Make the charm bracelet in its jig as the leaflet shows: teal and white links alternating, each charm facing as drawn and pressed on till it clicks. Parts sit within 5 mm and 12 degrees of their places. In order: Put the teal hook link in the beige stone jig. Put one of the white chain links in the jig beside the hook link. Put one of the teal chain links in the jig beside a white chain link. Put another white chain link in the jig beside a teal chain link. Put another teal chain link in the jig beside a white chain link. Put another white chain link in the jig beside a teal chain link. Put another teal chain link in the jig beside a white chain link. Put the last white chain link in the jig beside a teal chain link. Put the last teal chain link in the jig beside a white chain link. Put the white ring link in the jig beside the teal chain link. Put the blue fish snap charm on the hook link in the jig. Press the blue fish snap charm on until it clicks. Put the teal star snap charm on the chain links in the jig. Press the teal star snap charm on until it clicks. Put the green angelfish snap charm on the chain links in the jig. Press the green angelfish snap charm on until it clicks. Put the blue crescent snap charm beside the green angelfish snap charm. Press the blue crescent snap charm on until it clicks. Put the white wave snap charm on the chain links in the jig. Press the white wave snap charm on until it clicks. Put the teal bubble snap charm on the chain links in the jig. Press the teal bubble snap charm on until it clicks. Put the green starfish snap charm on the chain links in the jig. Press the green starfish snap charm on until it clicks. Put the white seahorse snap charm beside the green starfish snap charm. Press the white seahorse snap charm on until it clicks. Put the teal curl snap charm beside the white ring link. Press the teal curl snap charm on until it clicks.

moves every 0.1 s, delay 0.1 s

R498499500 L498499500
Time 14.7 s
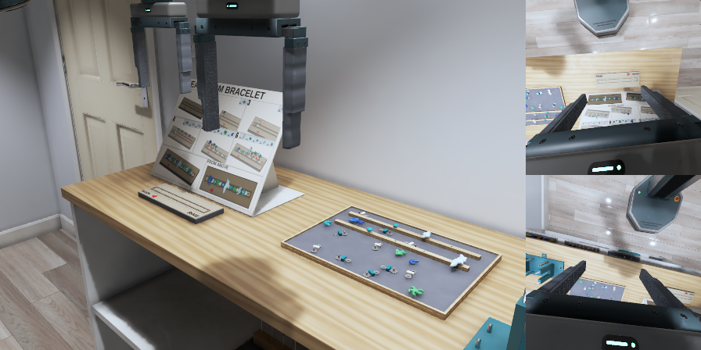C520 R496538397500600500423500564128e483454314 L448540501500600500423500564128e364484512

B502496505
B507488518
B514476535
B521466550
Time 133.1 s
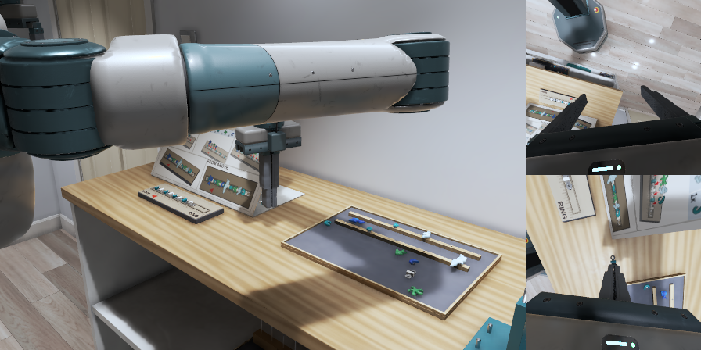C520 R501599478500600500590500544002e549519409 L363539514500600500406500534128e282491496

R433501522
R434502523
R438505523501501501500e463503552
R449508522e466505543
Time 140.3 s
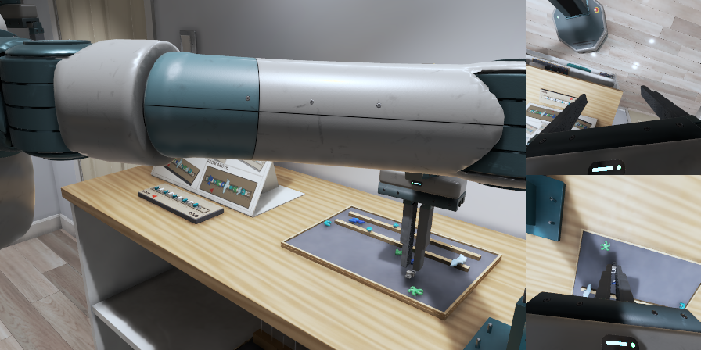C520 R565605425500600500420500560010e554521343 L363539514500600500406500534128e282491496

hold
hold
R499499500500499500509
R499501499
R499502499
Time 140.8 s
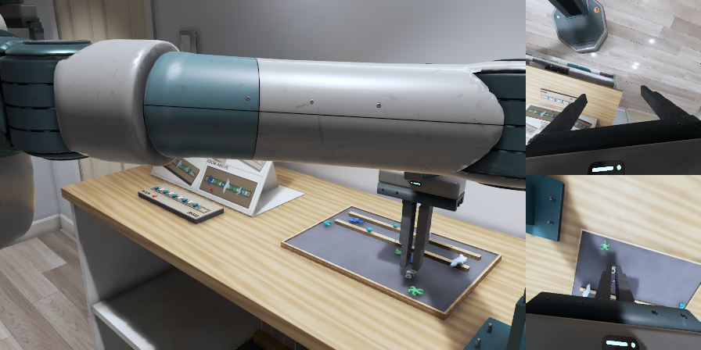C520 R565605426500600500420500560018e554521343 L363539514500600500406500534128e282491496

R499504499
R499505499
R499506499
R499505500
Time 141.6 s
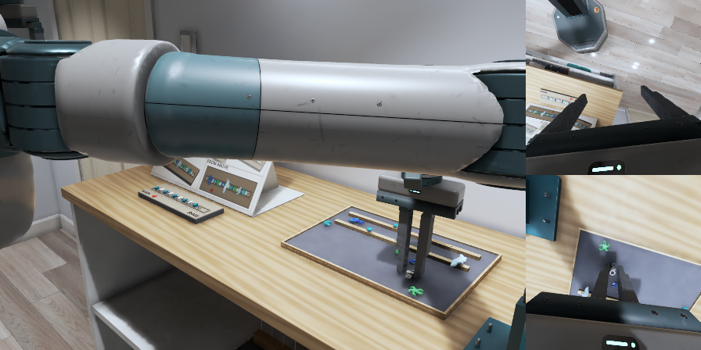C520 R565609426500600500420500560019e554522343 L363539514500600500406500534128e282491496

hold
R499498499500500500481
hold
hold
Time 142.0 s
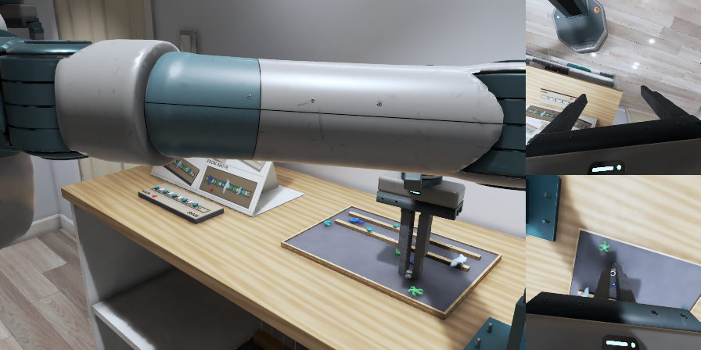C520 R565609425500600500420500560012e554522343 L363539514500600500406500534128e282491496

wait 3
R499491500
R497483501500501500500
R488475506500505500500
R477474514500511500500
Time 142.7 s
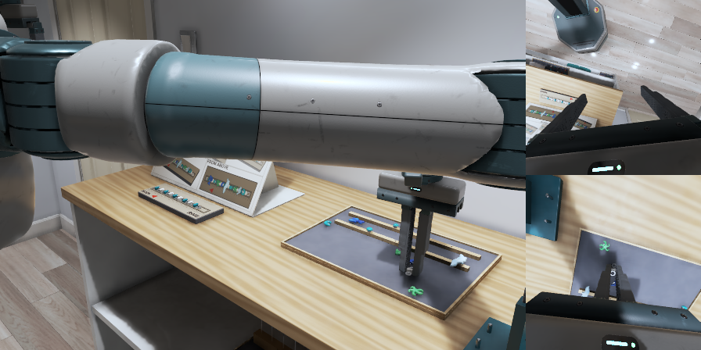C520 R565607426500600500420500560012e554521343 L363539514500600500406500534128e282491496

R463479524500517499500
R451486532500522500500e506496534 Le502500501
R444492537500524500500e507495542
R442494539500525500500
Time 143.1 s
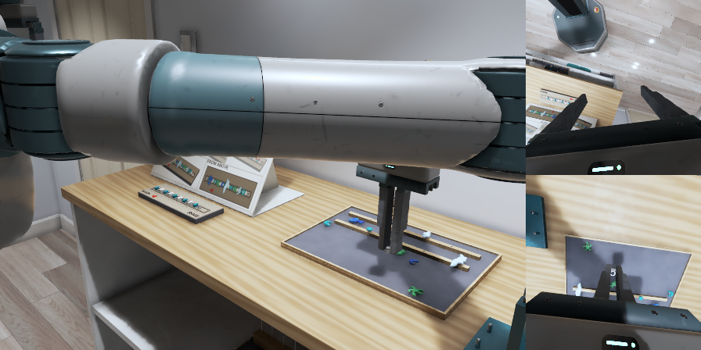C520 R554600433500600500432500573012e555521349 L363539514500600500406500534128e282491496

R441496538500526501500
R440497538500526501500
R440498538501526501500
R441498538501525500500e497497561
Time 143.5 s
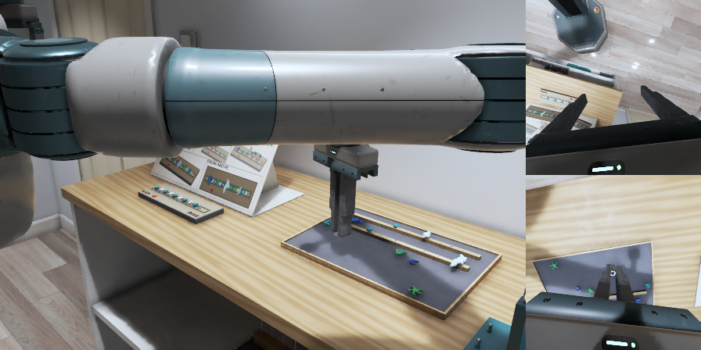C520 R535599447500600499457501590012e557519366 L363539514500600500406500534128e282490496

R441499538501525500500e494497563
R441499538500526501500e490498565
R441499538500526501500e485498566
R441499539501526501500
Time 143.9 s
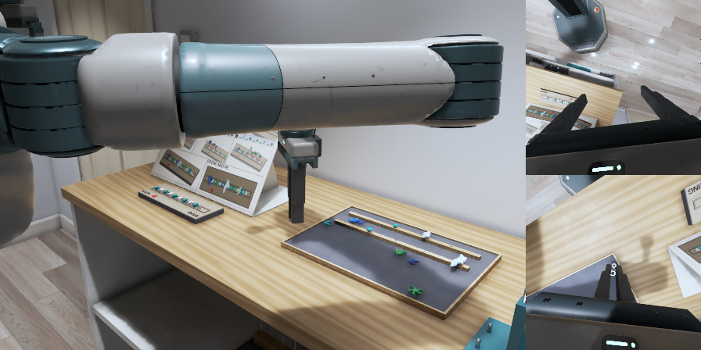C520 R515599460501600500486501599012e555519387 L363539514500600500406500534128e282490496

R441499539501526500500
R441500538501526500500
R442501538500526500500
R442502538501525500500e467503562
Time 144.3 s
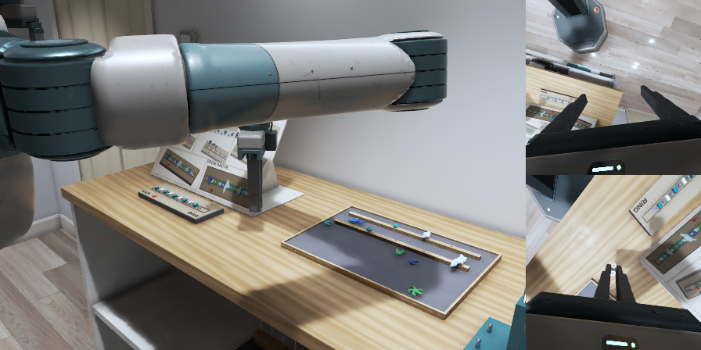C520 R494599474500600500517500598012e548519410 L363539514500600500406500534128e282491496

R443502538501525500500e464503559
R444503536501525500500e462504555
R452506531501526501500e465506546
R462509524501525501500e471509535 Le502502502
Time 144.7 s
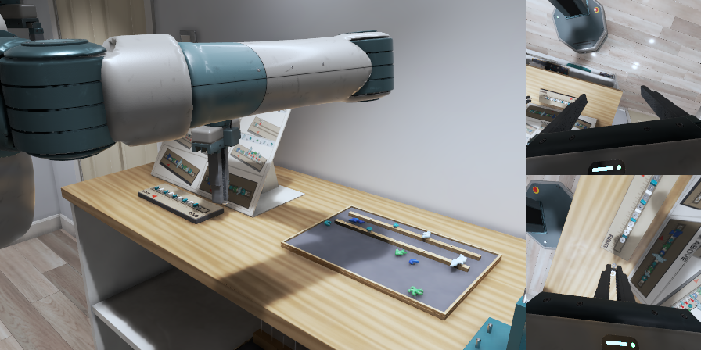C520 R475600488501600499546500589012e536520431 L363540514500600500406500534128e282491496

R477511514501521501500
R489510506501515500500
R497507501501508500500
hold
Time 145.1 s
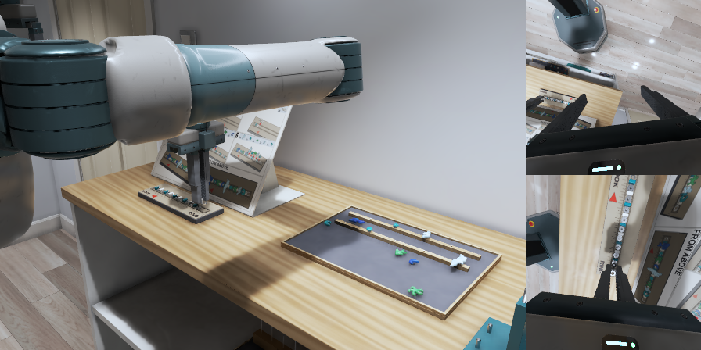C520 R464603495500600500567500574012e529522440 L363540514500600500406500534128e282491496

hold
hold
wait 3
R502500498
hold
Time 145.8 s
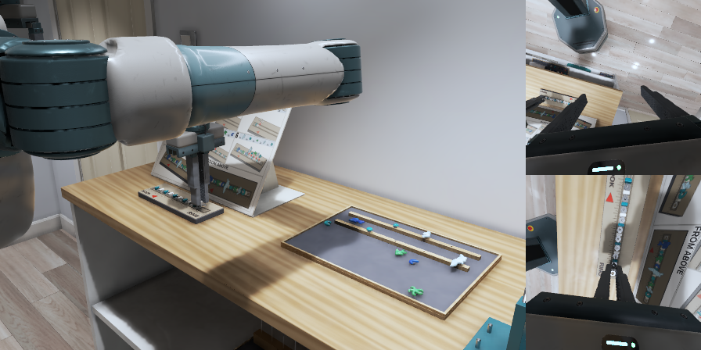C520 R464604495500600500569500572012e528523441 L363540514500600500406500534128e282491496

hold
R500499499
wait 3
R500499500500501500500
R500500500
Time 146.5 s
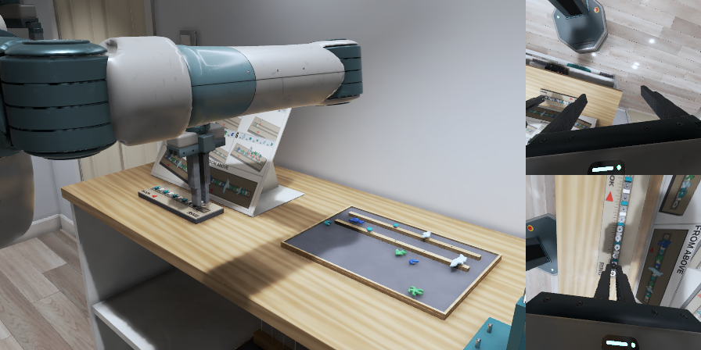C520 R465604495500600500569500572012e529523440 L363540514500600500406500534128e282491496

R500503500
R500505499
R501506498
R501505498
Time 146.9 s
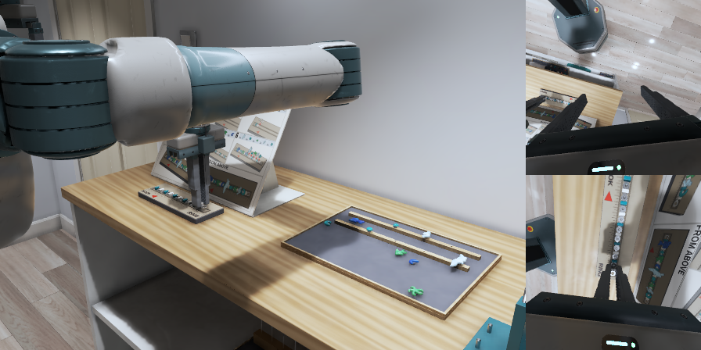C520 R464606495500600500570500571012e528524441 L363540514500600500406500534128e282491496

R500503499
R500502499
hold
hold
hold
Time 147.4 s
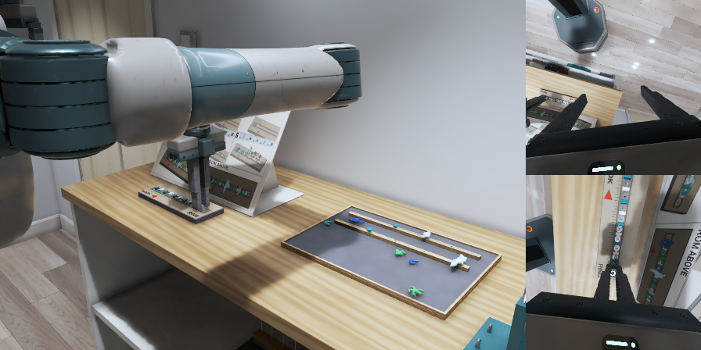C520 R465607495500600500570500571012e528525441 L363539514500600500406500534128e282491496

R500501499500500500510
R500501499500500500507
hold
hold
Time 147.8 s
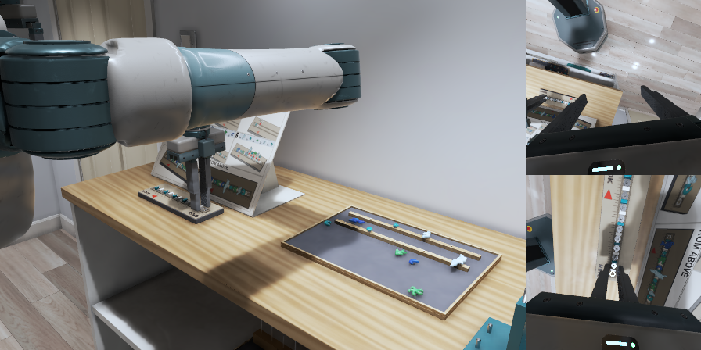C520 R465607495500600500570500571019e528525441 L363540514500600500406500534128e282491496

hold
hold
R500499499500500501481
hold
hold
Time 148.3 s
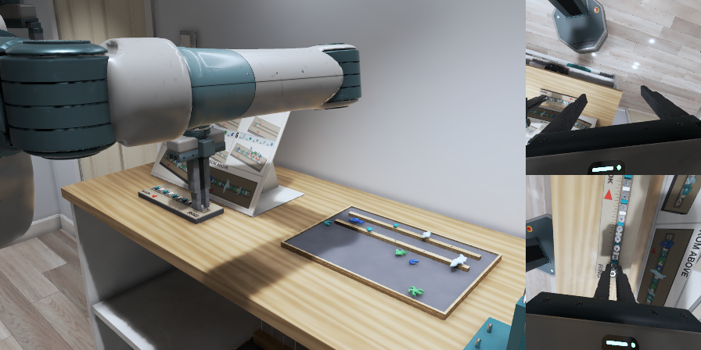C520 R464607495500600500570500571012e528525441 L363539514500600500406500534128e282491496

hold
R500498499
R500497499
R501497498500499500500
hold
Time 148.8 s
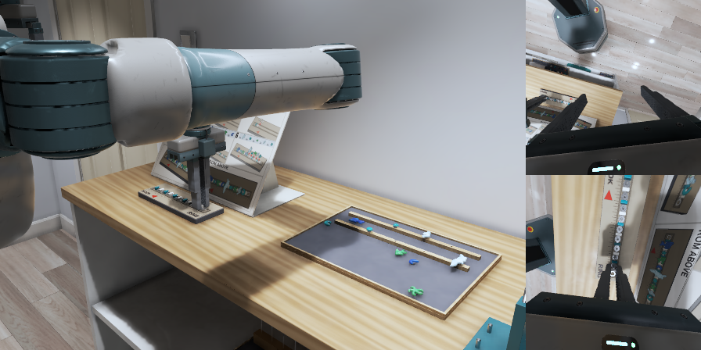C520 R464607495500600500570500571012e528525441 L363540514500600500406500534128e282491496

R500500498
hold
R500501499
hold
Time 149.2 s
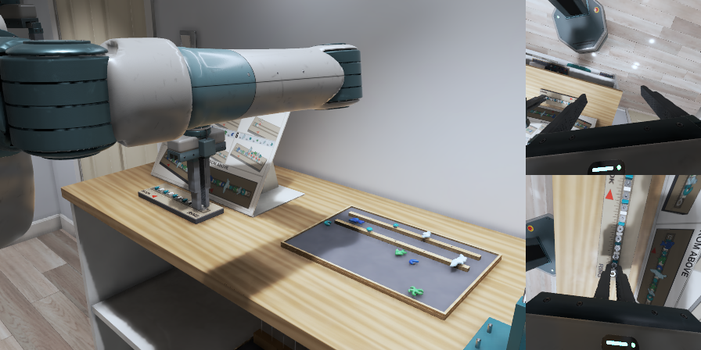C520 R464607495500600500569501572012e528525440 L363540514500600500406500534128e282491496

hold
hold
R500499499500500500510
R500499499500500500507
hold
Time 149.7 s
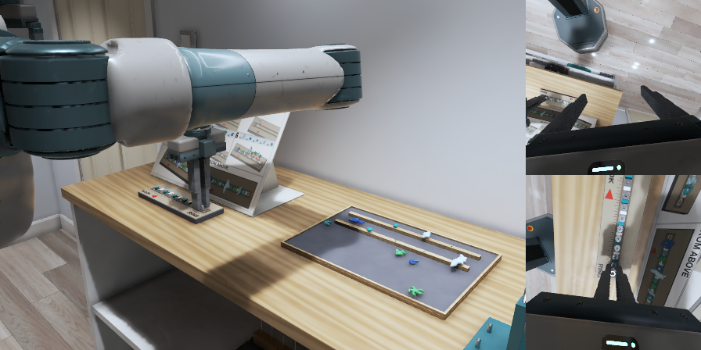C520 R465607495500600500569501572020e528525440 L363540514500600500406500534128e282491496

hold
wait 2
R500491498501500500517
R499484496501499500500
R494478487500495500500
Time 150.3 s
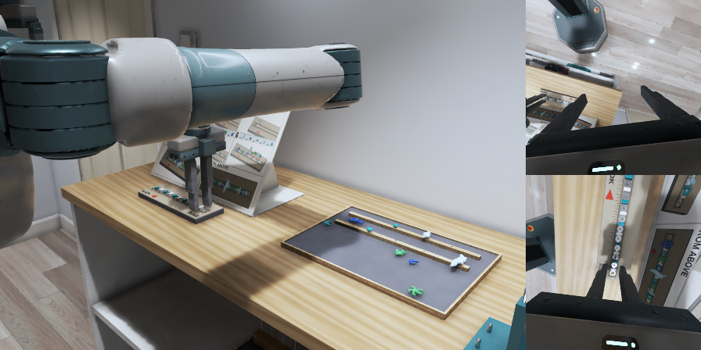C520 R464606495500600500569500572036e528525440 L363540514500600500406500534128e282491496

R491478475500491500500
R504482464500485500500
R524486460500481500500
R544492462500479500500e535493455
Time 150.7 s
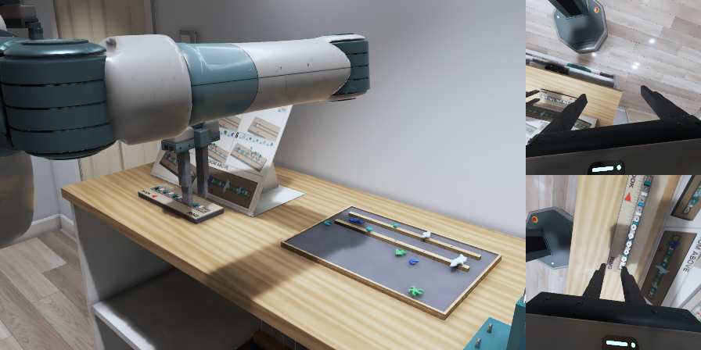C520 R464599487500600501560500580036e531521438 L362540514500600500406500534128e282491496

R555496468499478500500e534494449
R560499475499478500500e532497449
R562500480499478500500e528499448
R563500483500478499500e524500451
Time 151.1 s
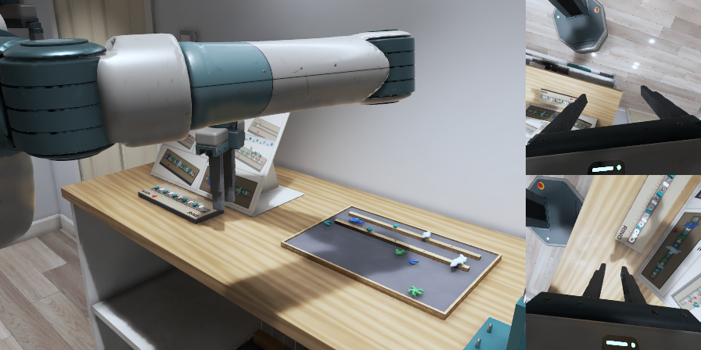C520 R482598476500600500537500593036e543519421 L363539514500600500406500534128e282491496

R564501485500478499500e520500453
R564501488500478499500e517500456
R564502490500478500500e514501459
R564502493500478500500e511501464
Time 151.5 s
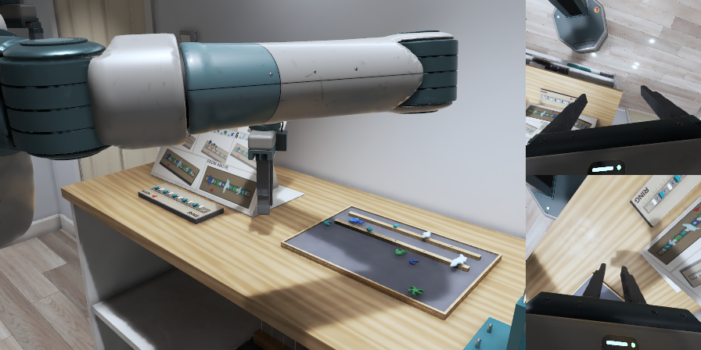C520 R507599471500600500508500600036e552519399 L363540514500600500406500534128e282491496

R564503495500478499500e508501471
R564504498500478499500
R564505501500478499500
R563506507500478499500
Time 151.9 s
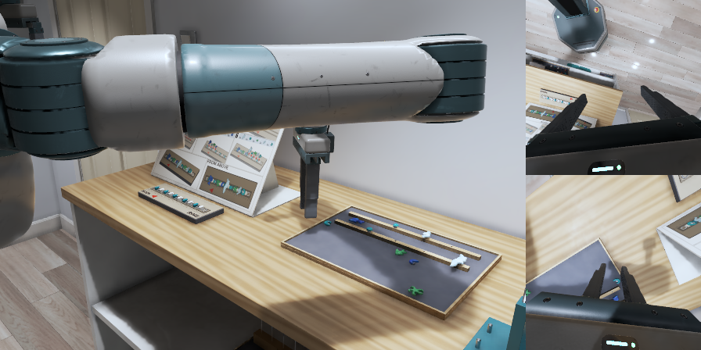C520 R527600470499600500485500599036e554519391 L363539514500600500406500534128e282491497

R559507511500478499500
R549509516500478499500
R537510517500479499500
R523509515501482499500
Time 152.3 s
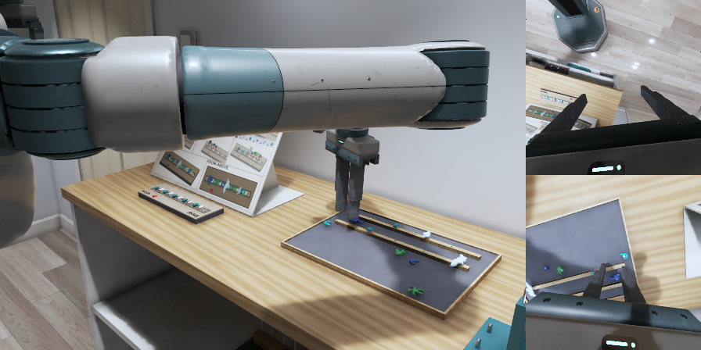C520 R547603474499600499460500592036e555520390 L363539514500600500406500534128e282491497

R512506510501487499500
R505502505501492499500
R501500502
hold
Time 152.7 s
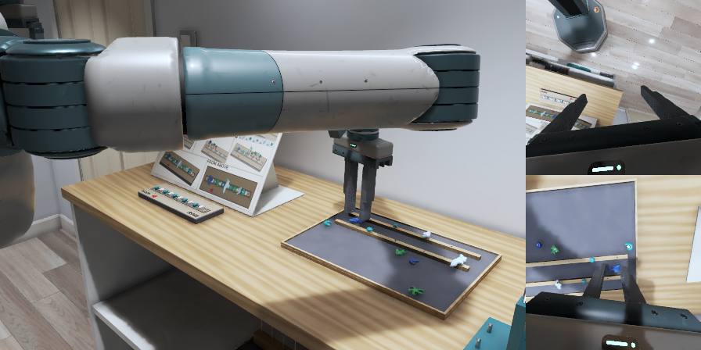C520 R552605477499600500447500585036e554522393 L363539514500600500406500534128e282491497

hold
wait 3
R498499499
hold
hold
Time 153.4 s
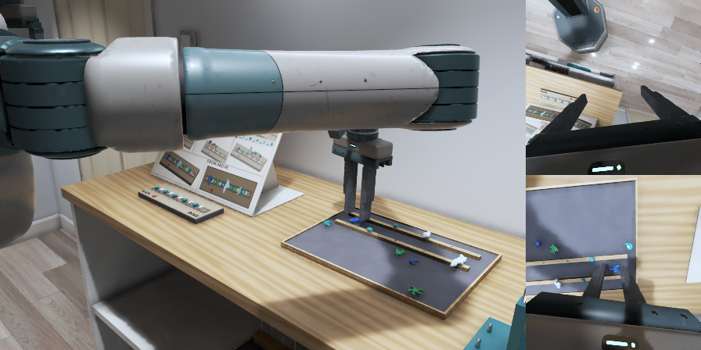C520 R552605477500600500446500584036e554522393 L363539514500600500406500534128e282491496

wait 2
R499500500
R499502500
R499504500
R499505499
